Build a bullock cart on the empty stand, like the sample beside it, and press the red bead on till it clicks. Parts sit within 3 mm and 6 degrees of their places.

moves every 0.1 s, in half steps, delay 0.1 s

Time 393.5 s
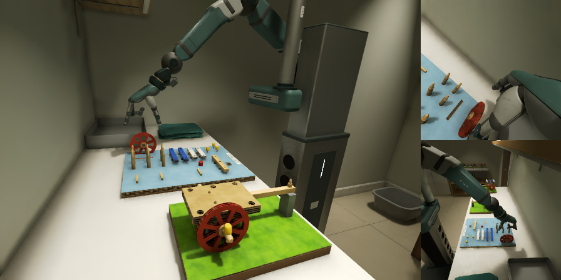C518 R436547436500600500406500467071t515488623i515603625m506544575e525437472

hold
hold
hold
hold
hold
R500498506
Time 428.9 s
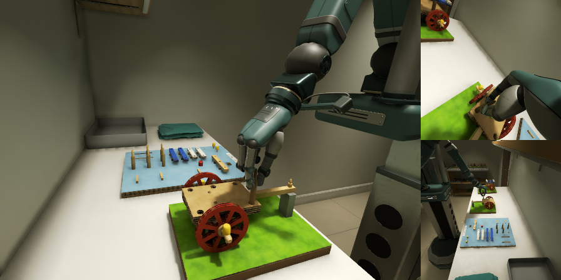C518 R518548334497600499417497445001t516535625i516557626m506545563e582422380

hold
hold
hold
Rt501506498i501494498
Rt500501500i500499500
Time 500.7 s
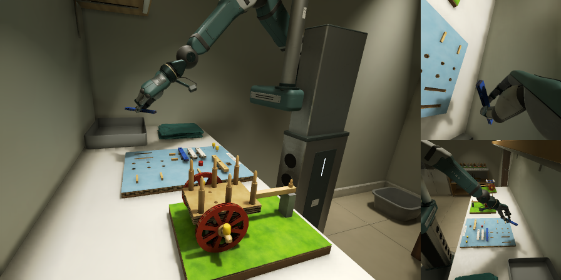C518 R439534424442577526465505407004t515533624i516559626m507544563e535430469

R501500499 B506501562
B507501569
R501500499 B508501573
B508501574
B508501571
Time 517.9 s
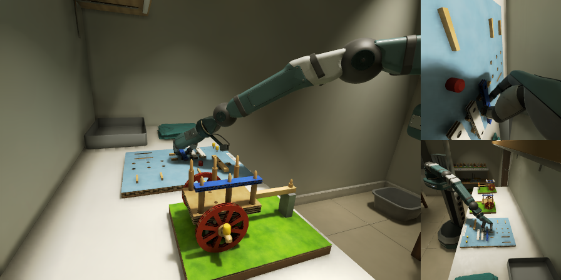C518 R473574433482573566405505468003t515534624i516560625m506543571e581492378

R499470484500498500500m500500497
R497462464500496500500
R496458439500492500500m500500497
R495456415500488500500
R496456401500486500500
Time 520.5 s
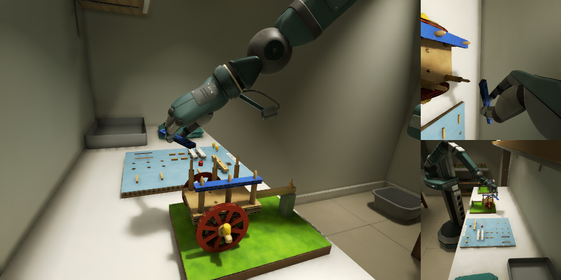C518 R480534354458573553425505434004t515534624i516560625m507545563e589435345

B518500515
B524500520
R501500499 B529501525
B535501530
B540501533
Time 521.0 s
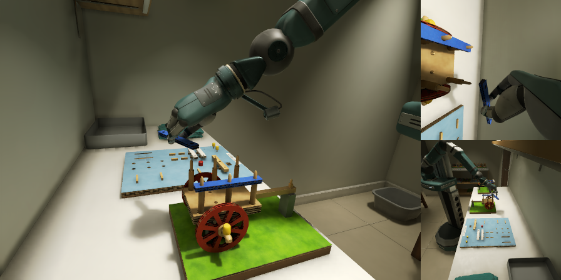C518 R481534352454573550430505428004t515534624i516560625m507545563e591435350

R500498503500500500500 B545501537
R500498500 B550502543
B555502548
B559503551
B562503554
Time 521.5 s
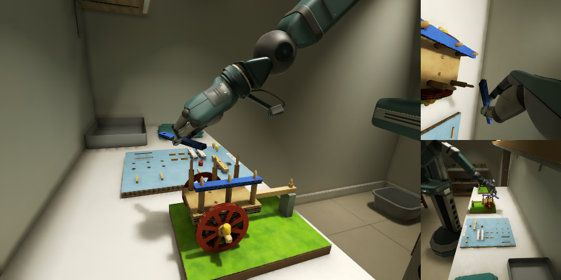C518 R484534350446573541444505418004t515534624i516560625m507545563e592435369

B566503557
B569504558
B571504562
B573504563
B574505563
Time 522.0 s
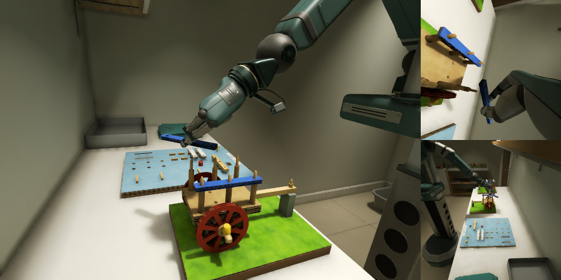C518 R487534349439573530461505408004t515534624i516560625m507545563e591435386

B575505565
B576505565
B576505564
B576505565
B575505563
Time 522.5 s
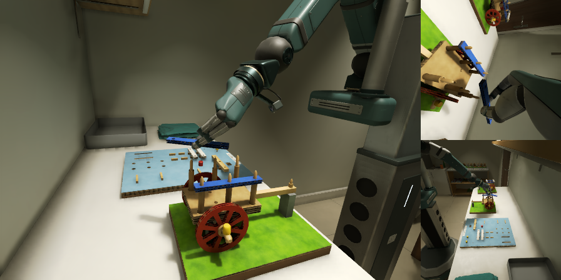C518 R492534347434573514484505401004t515534624i516560625m507545563e584435408

B574505562
B571505560
B568504558
B566504555
B563504553
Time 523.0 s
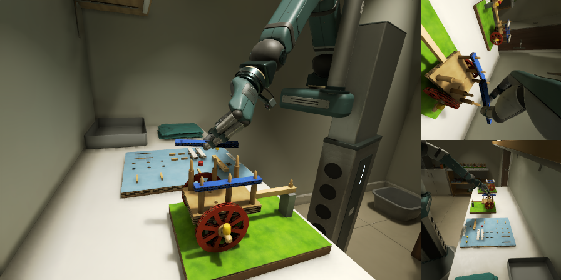C518 R497534348432573497509505401004t515534624i516560625m507545563e569435431

B559504550
B555503545
B550503540
B546502537
R500500500 B541502531
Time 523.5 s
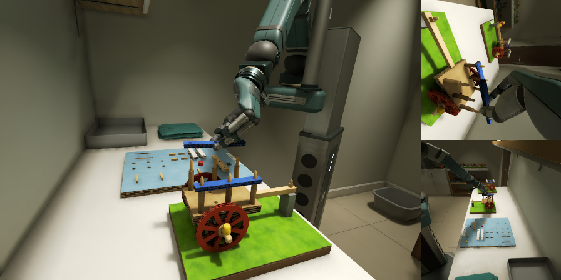C518 R501534348434574485527505404004t515534624i516560625m507545563e558435443

B536501526
B530501522
B523501517
R500500500 B518501513
B512501508
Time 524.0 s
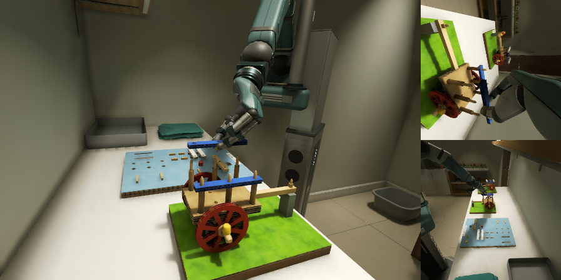C518 R502534349435573480535505406004t515534624i516560625m507545563e550435448

B506500504
hold
hold
hold
Rt500508498
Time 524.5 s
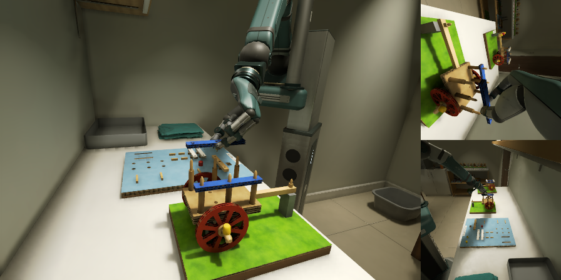C518 R501534350435573480535505406004t515534624i516560625m507545563e549436449

hold
hold
hold
hold
R499504499497502500500
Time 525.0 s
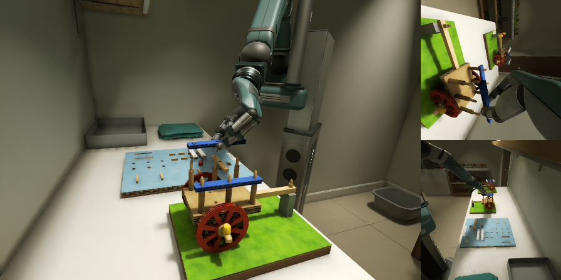C518 R502534349435573479535505407004t514533624i516560625m507545563e549436449

R497508497496504498500
R497512497494504497500
R497512497
R499512499497500500500
R500508500
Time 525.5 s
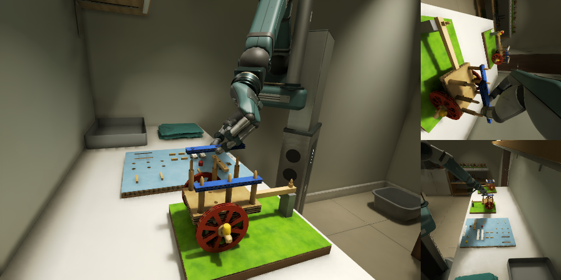C518 R501537348436574478533501406004t514533624i516560625m507545563e549438448

hold
R500500500500500500500
R500500500
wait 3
Rt502508498
R499500501
hold
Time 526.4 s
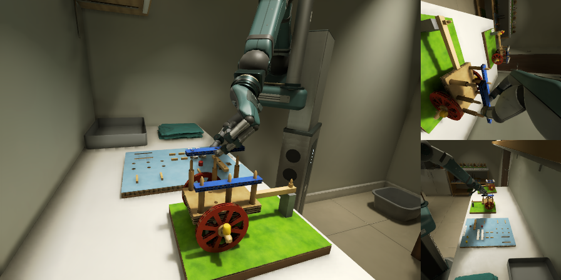C518 R501538348436573478533501406004t515533624i516560625m507545563e548438447

hold
hold
R500502500506500497500
R500504497510502493500
R500508497
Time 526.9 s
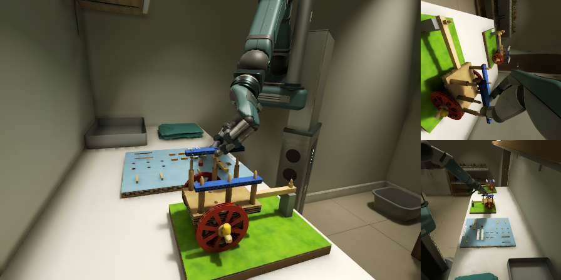C518 R501538348437575480533503406004t515533624i516560625m507545563e548439447

R500512500
R501512501
R501512501500500500500
hold
R500504500
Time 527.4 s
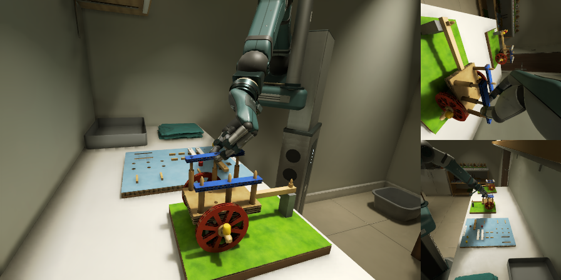C518 R501541348438576482533504406004t515533624i516560625m507545563e548440446

hold
R500500500
R500500500
R500506500
R500514500
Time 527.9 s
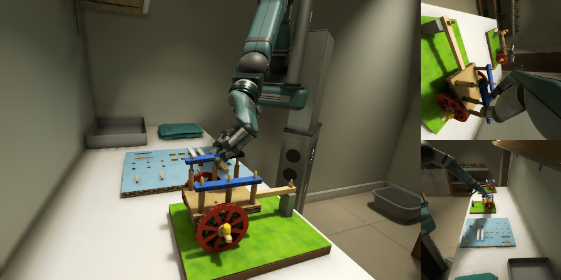C518 R501541348438576482533504406004t515533624i516560625m507545563e548440446

R500518500
R500518500
R500514500
R500508500
hold
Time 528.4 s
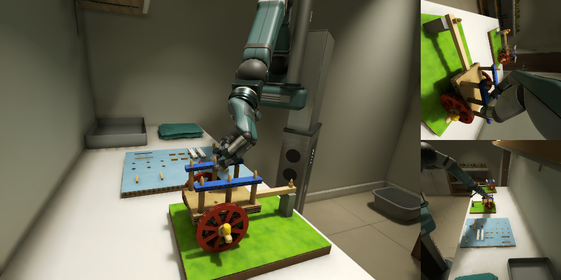C518 R501546348438576482533504406004t515533624i516560625m507545563e547443444

hold
Rt500507498i501494498
Rt500502500i500498500
Rt500499500i500501500
Rt500497500i500503500
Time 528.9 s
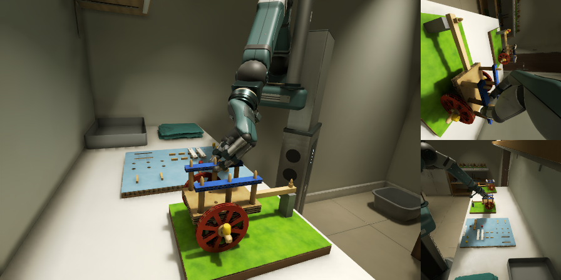C518 R501546348438576482533504406005t515532625i515561626m507545563e547443444

Rt500496500i500503500
hold
Rm500499503
Rm500499507
R500498500m500500505
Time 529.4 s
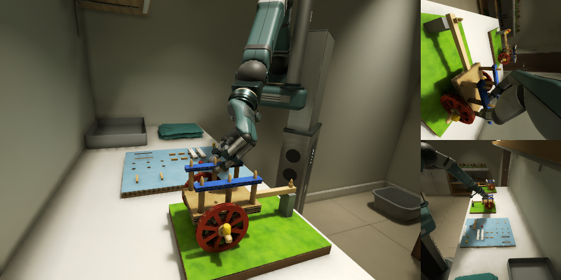C518 R501546348438576482533504406010t515529625i515564626m507543566e547443444

R501490501i499501500m500500503
R501478501m500500502
R502460509499504496500i500501500m500500502
R502446520499508490500m500500502
R506444546499514484500m500500502
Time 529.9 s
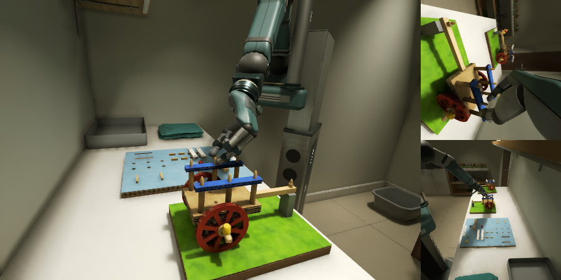C518 R501538350440578483530503405011t515529625i515565626m507543570e548438448

R512454573498520480500m500500502
R516474591498524477500m500500502
R518496597498524477500m500500502
R520512596498524477500m499500502
R520520596498526477500
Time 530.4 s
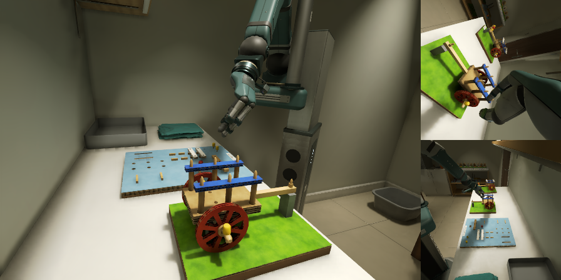C518 R507534372453588492510497401011t515529625i515565626m506543573e551423460

R521524597498526477500
R522526596498526477500
R524528595498526477500
R523526590498526480500
R519522577498522483500
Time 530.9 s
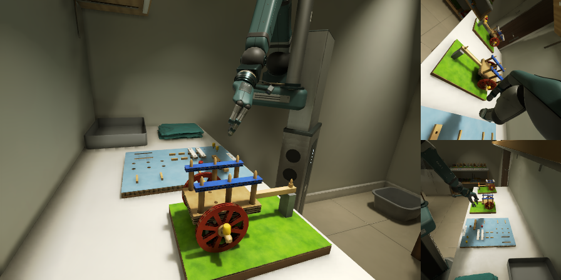C518 R513540395469595498488494401011t515529625i515565626m506543574e552418467

R516518562499518487500
R511512542499512490500
R507508526500508494500
R504504513502504496500
hold
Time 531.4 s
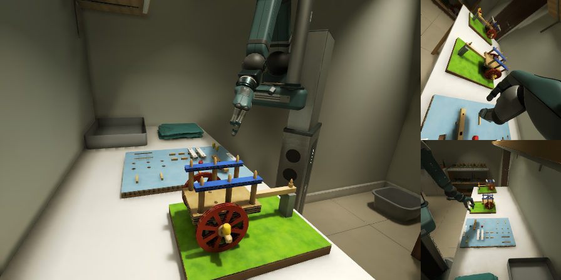C518 R517544407478598501475495403011t515529625i515565626m506543574e552415471

R499500501
hold
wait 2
B499500497
B495500488
B489500475
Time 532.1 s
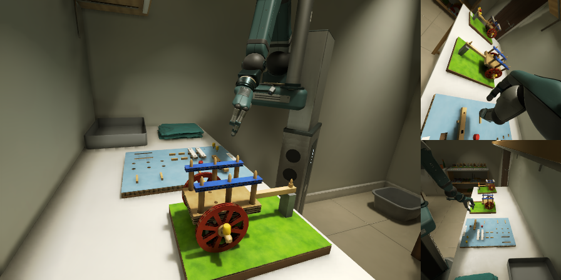C518 R517544408478598501474495403011t515529625i515565626m506543574e552415471

B482501461
B477501450
R499500501 B473501441
B470502434
B467502426
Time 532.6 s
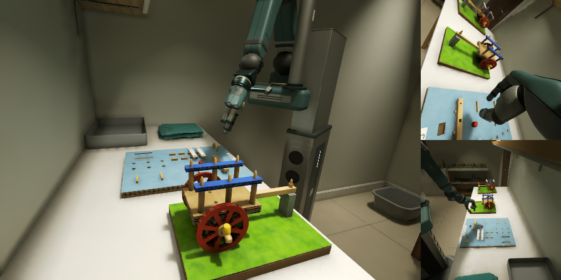C518 R510544414479598505458495409011t515529625i515565626m506543574e556415471

B465502423
B465503422
B465503422
B467502427
B470502435
